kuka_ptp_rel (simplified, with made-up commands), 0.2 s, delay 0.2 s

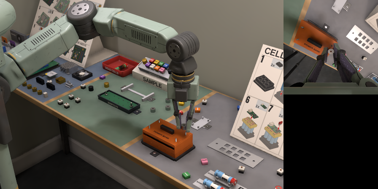R joints 25 111 95 84 69 87 -121, 443 -528 98, 1 0 -100, 24 -97 1, 15. Torso joints 564. Base. Camera -648 -953 856, 78 40 -49, 43 -90 -5

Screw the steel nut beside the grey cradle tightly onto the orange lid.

PTP_REL {A1 0.04, A2 0.65, A3 0.65, A4 1.11, A5 -0.85, A6 -1.00, A7 -8.61}
GRIP(7.5)
